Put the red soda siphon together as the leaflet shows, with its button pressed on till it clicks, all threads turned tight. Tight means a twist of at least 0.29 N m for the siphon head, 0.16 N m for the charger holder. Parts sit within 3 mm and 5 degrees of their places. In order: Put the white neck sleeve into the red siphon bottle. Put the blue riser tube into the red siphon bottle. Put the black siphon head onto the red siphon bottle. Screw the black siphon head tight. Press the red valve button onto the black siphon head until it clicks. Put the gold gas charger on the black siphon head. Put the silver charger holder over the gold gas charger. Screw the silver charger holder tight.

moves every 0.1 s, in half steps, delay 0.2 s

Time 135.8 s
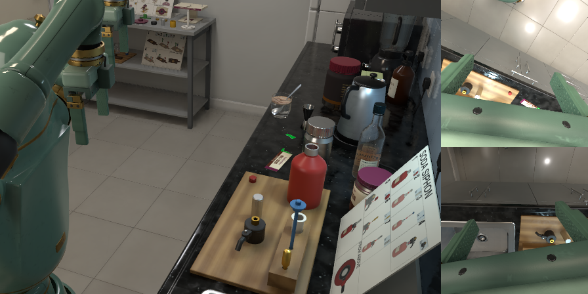C530 R443598433500600499508501600110e424573370 L438589510500600499508501600110e419569570

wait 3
Re503496497 Le503496503
Re503494495 L500502500e507494506
Re503492495 Le506492508
R498502500e503492495 Le506490508
Re504490493 Le504486509
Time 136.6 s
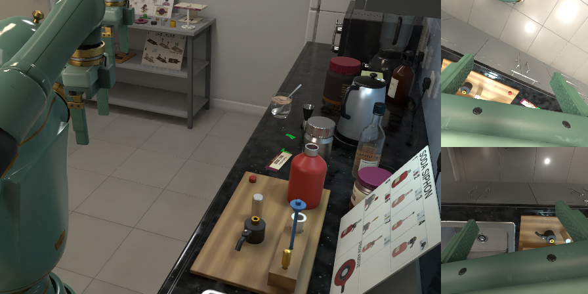C530 R443598433500600499508501600110e425572370 L439589510500600499508501600110e420568571

R500502500e504488493 L498500500e506484510
Re504486493 Le505484512
Re504484493 Le503482511
Re502482492 Le503480511
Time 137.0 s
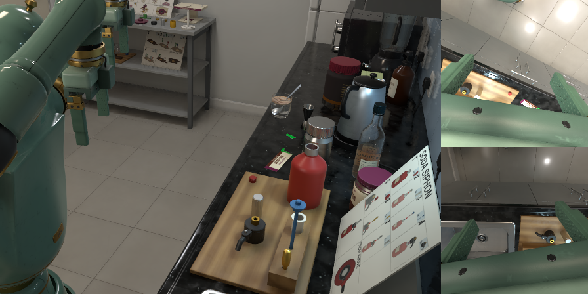C530 R443599433499600499508501600110e426570368 L438589510500600499508501600110e421565573

Re502482492 Le503478511
Re504482493 Le503478511
Re504480493 L498500500e501476511
R500500500e501480494 Le501476511
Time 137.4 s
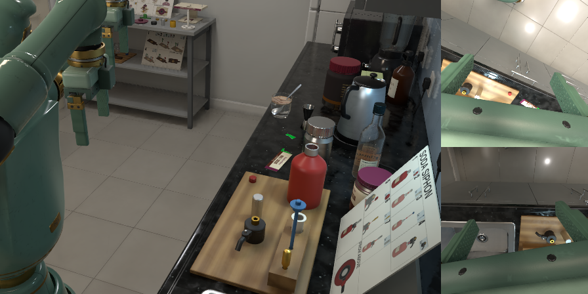C530 R443599433499600499508501600110e426566367 L439589510500600499508501600110e422561575

Re501480494 Le501476511
Re501480494 Le501476511
R500498500e501480494 Le500474508
Re501480494 L498500501e500476508
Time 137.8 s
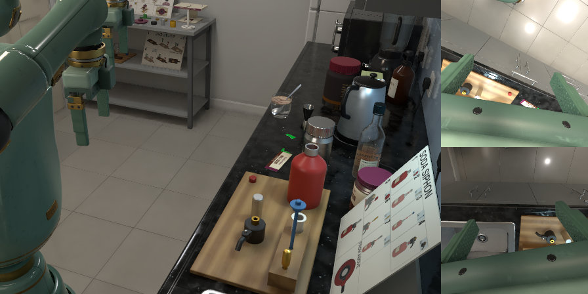C530 R443599433499600499508501600110e426561365 L439589510500600499508501600110e422555577

Re501480496 Le500476508
Re501480496 Le500476506
Re501480496 Le502476507
Re501478496 Le502474507
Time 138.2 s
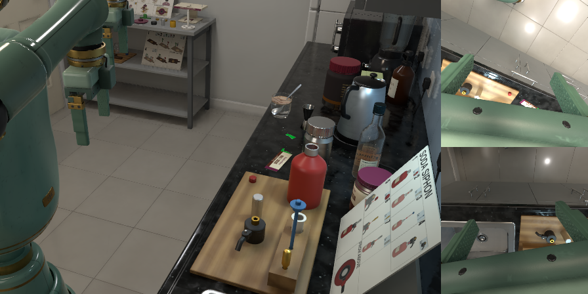C530 R443599433499600499508501600110e427557364 L438589510500600499508501600110e422550579

Re501480496 L498498500e501474504
R498498500e500484498 Le501478504
Re500488498 Le501484502
Re500488498 Le501486502
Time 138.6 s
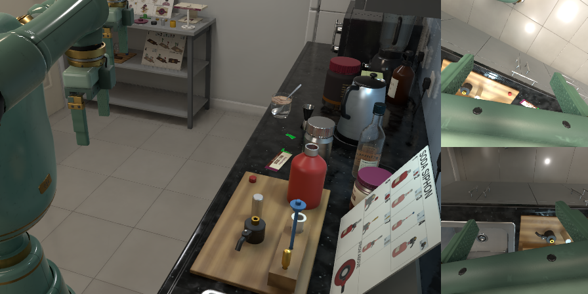C530 R443599433499600500508501600110e427553364 L438589510500600499507501600110e423545580

R500498500
Re500492500 L498496500e500490502
Le500492502
hold
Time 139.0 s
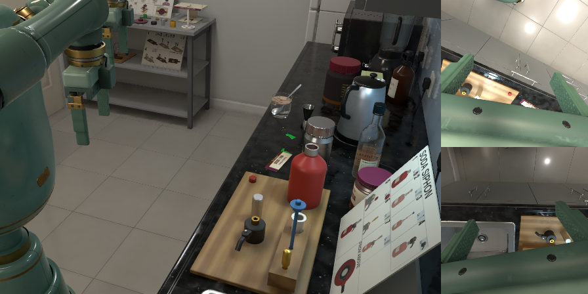C530 R443599433499600500508500600110e427552363 L438589510500600499507501600110e423543580

hold
hold
hold
E492509
E469532
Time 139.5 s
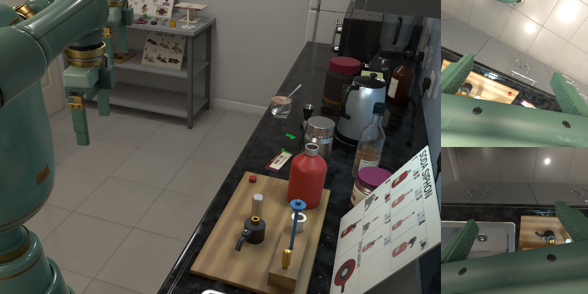C530 R443599433500600500508500600110e427551363 L438589510500600499507501600110e423542580

E440563
E417587
E413591
E432571
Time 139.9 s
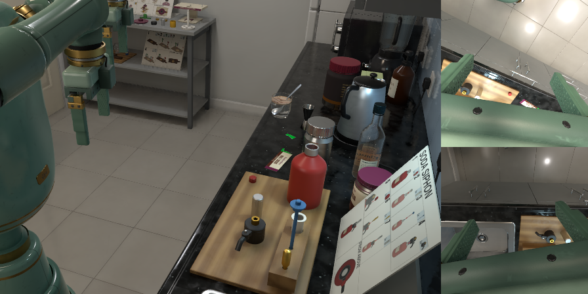C530 R443598433500600500508500600110e427551363 L438589510500600499507501600110e423542580

hold
hold
hold
hold
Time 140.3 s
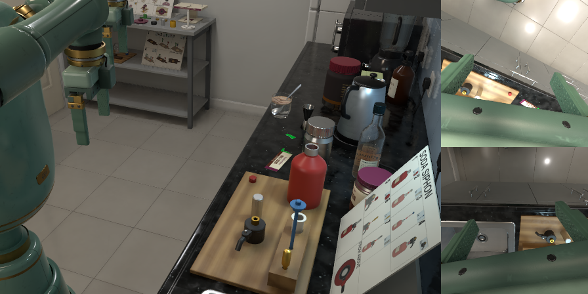C530 R443598433500600500508500600110e427551363 L438589510500600499507501600110e423542580

hold
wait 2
B501501500
B503504499
B507509499
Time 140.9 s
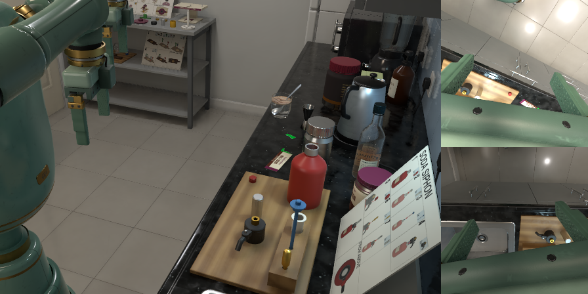C530 R443598433500600500508500600110e427551363 L438589510500600499507501600110e423542580

B510513498
B514517497
B517522497
B520526496
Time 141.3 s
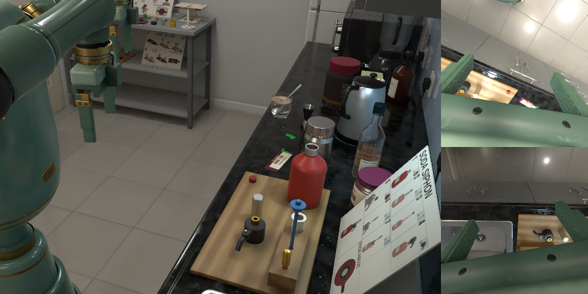C530 R447598438500600500508500600110e431551368 L443589514501600499508501600110e428542585

B523529496
B526533495
B527535495
L500500502 B529537495
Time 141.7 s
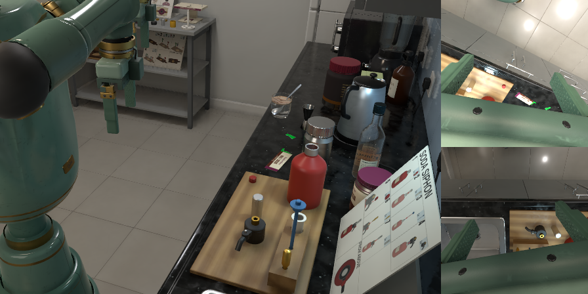C530 R457598448500600500509500600110e440551378 L454589524500600499509501600110e440542595

B530538494
B530538494
B531540494
B531539494
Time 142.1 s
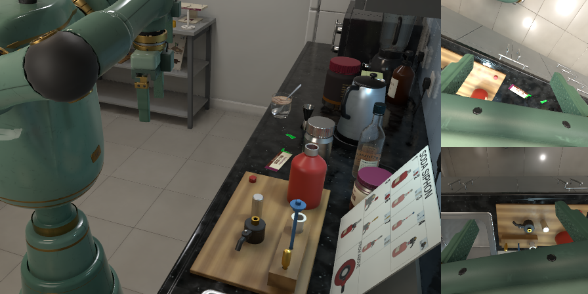C530 R471598461500600500511500599110e452551392 L469589538500600499511501599110e455542609

B530539494
B529537495
B527534495
B526533495
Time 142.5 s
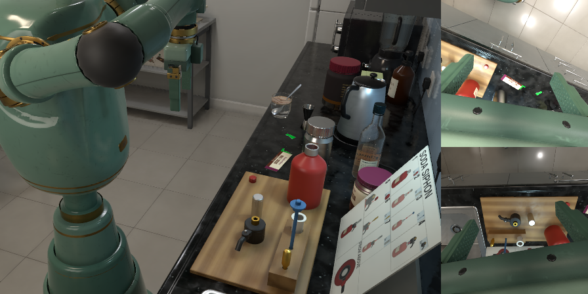C530 R486598476500600500513500599110e465551405 L485589553500600499513501599110e471542622

B523529496
B520526496
B517522497
B514518497
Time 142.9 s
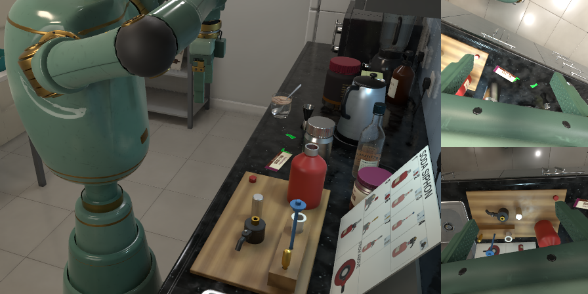C530 R496598485499600500514500599110e475551416 L496589562500600499514501599110e484542633

B511514498
B507509499
hold
hold
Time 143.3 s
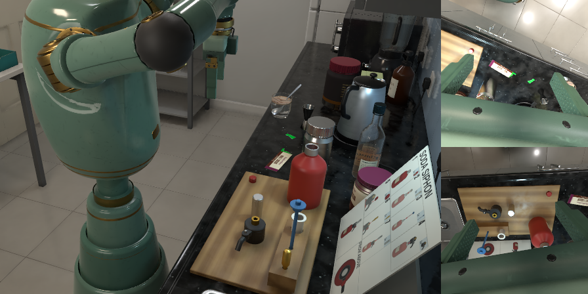C530 R501598490499600500515500599110e480551421 L502589567500600499514501599110e491542638

hold
hold
hold
R507508496500504500460 L507510496498502499500
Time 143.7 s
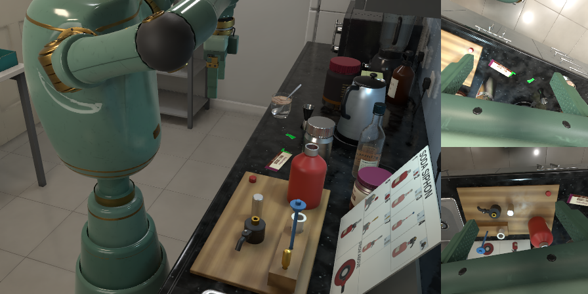C530 R501598489500600500515500599110e480551421 L501589566500600499514501599110e491542638

R515518488500508500460 L513520486497504495500
R532534473500512500460 L526540473494508491500
R548552463500520500500 L539560461491512488500
R561566455500528500500 L551574451487518483500
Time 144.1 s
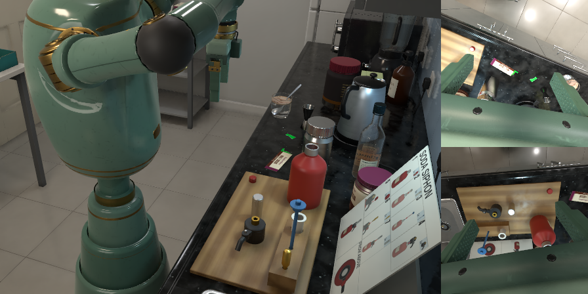C530 R504602487499600500520500598110e480553419 L504593564504600497517503598110e493544637

R566570452499534498469 L556580446484522479500
R567574449499540498500 L557584442480526472500
R567574449499544498500 L557582442475530469500
R567574449499544498500 L559582441472534466500
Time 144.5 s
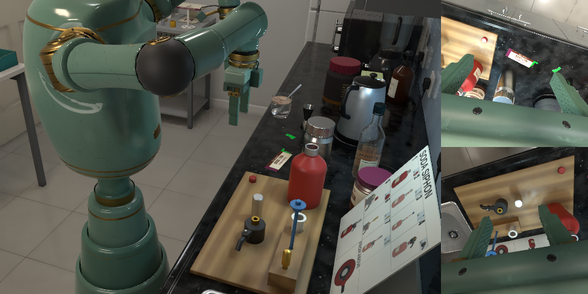C530 R518617477499600500542500591056e480562416 L516610553516598485533509594110e501553633

R569574449499544498500 L561582441472534466500
R569574449499546498500 L558580439472534466500
R569574449499546498500 L555580440474534465500
R569574449499542498500 L555580440474534463500
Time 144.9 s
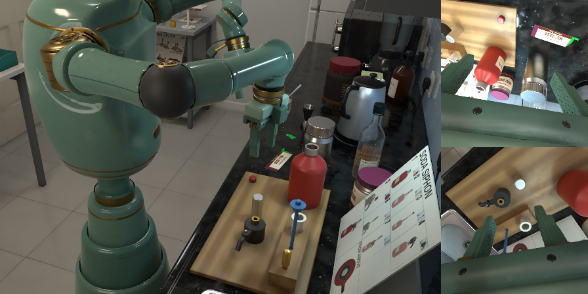C530 R532633467499600500569501572056e481572416 L529627540532587462557515581110e506567632

R568570451499538498500 L553578441472534464500
R564566454499532498500 L553580441472534466500
R555560459499526498500 L551580441473532468500
R540542471499516496500 L549578444476528471500e495606472
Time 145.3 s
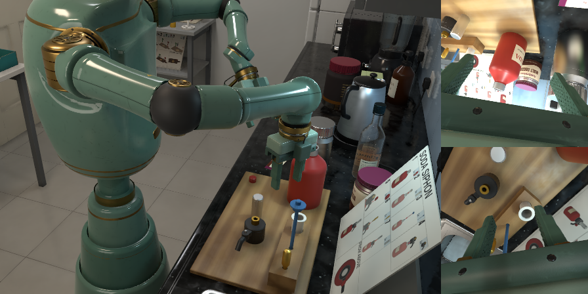C530 R546648456498600500586501551056e485580420 L541644527539569439577511562110e509585629

R525526483499510496500 L548578446481524474500e490608463
R513510493 L547574450484520477500e488598456
L540564456487514483500e494574452
L531548469491510488500
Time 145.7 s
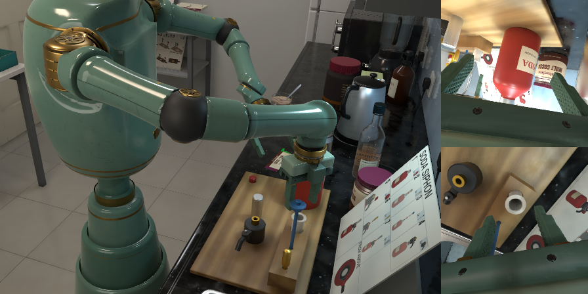C530 R552655452499600500590501543056e487584423 L552659516537553424589504546110e508605621

L520530480494506493500
L511514493497502497500
L502504499
hold
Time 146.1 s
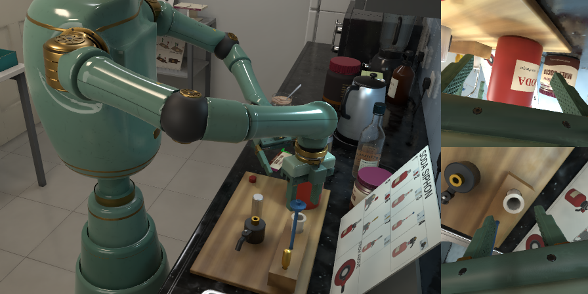C530 R552655452500600500590500543056e487585423 L556667511536547419591501541110e508611614

L500498500
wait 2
R498510501 L507498494
R499524502 L515496486
R499540502 L524498473
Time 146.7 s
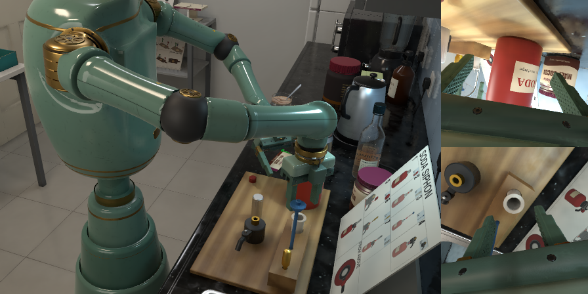C530 R552655452500600500590500543056e487585423 L557667511536547419591501541110e509611614

R499544502 L531504459
R498538501 L530510449
R498524501 L526514448501498498500
R498512501 L519512456
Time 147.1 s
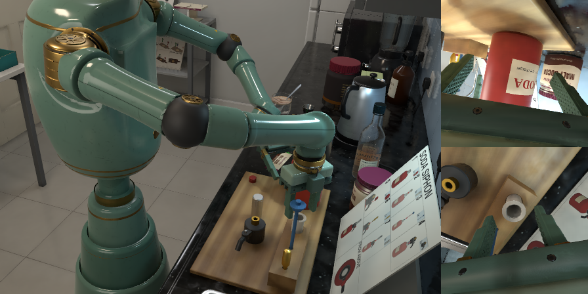C530 R552663453500600500590501543056e488589425 L562667504536547419591501541110e512609603

L514510465
L512504474500500500500
L508502481
L504500491
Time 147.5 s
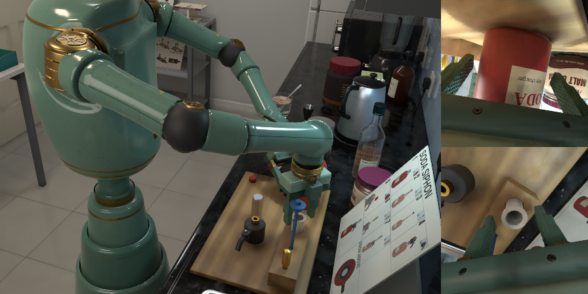C530 R552665452500600500590500543056e488590425 L566670495537547420591500542110e514610593

hold
R498498501
R498498501500500500460 L500500500500500500460
R500498500500500500460 L500500500500500500460
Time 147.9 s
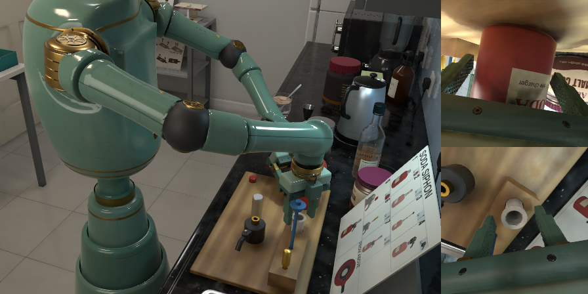C530 R552665453500600500590500543056e488590425 L567670493537547420591500542110e514610591

R500500500500500500460 L500498500500500500460
R498500501500500500466 L498498501500500500490
L498498501500500500490
L498498501500500500490
hold
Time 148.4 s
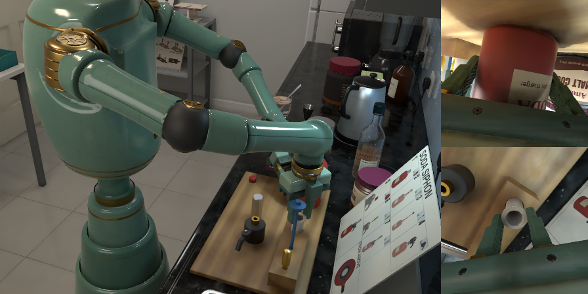C530 R552665452500600500590500543034e488590425 L567671493537547420591500542092e514610591

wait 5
R500488500 L492492502
R500470500 L485488506
R499442502 L473488509
R496420507 L462492512
R495406522500504500500 L456492514
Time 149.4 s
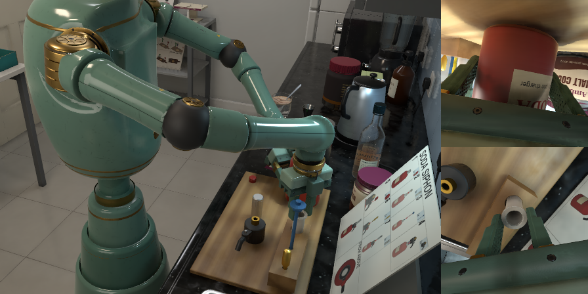C530 R552659452500600500590500543034e488587424 L564670494537547420591500542092e513611595

R497404542501506502500 L456494514
R496414565501510502500 L460496513
R497424583501514502500e519470532 L468500511
R495434592500520500500 L479504508
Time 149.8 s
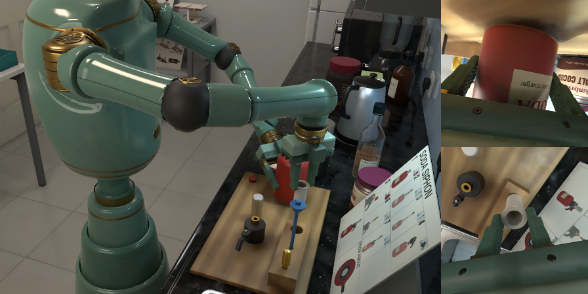C530 R552640461500600500592500539034e489577425 L556669497537547420591500542092e509616603

R494438595500524500500 L490506503
R494440597500524500500 L496504501
R496444596502522499500
R496456594502520499500
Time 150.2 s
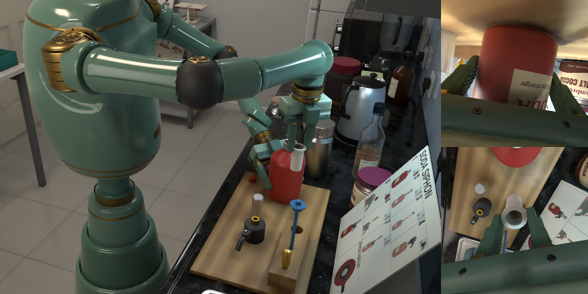C530 R551627480500600499597500524034e494571435 L553670498537547420591500542092e507618604

R495472584500518500500
R496486563500514500500
R498494540500508500500
R499498519
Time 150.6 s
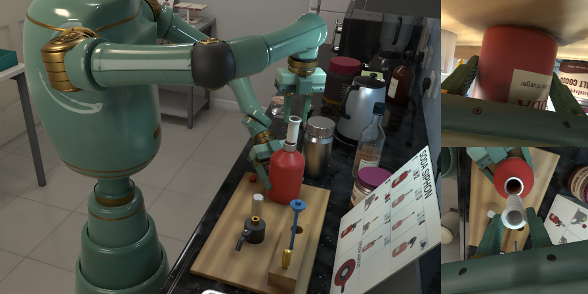C530 R550620497500600500599500511034e498567447 L553670498537547420591500542092e507619604

hold
hold
hold
hold
hold
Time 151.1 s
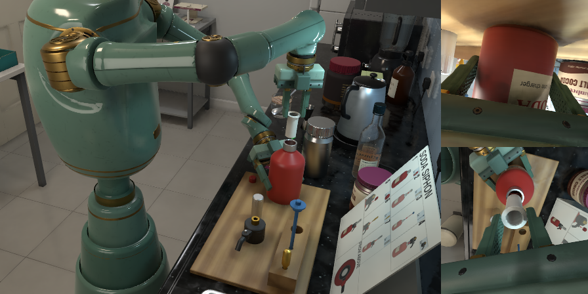C530 R550620500500600500600500510034e499567449 L553670498537547420591500542092e507619604

R496498499
hold
hold
hold
R501508502501500498500
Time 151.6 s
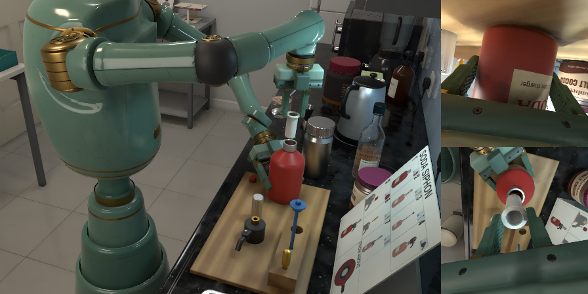C530 R550620499500600500600500510034e499567448 L553670498537547420591500542092e507619604

R501518502
R500522500499500496500
R500522500
R500524500
R498528501
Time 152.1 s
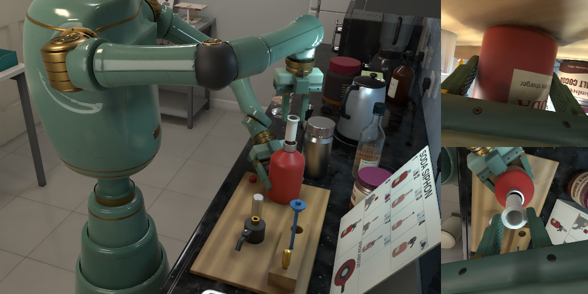C530 R551624500502600500600498510034e499570447 L553670498537547420591500542092e507619604

R498536501
R500542500
R500546500
R498544501
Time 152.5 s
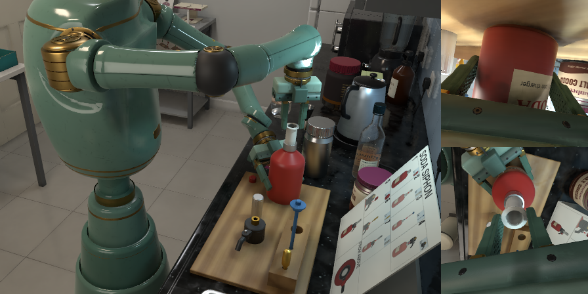C530 R551631500502600500600498510034e499574447 L553670498537547420591500542092e507619604

R498532501
R498518499
hold
hold
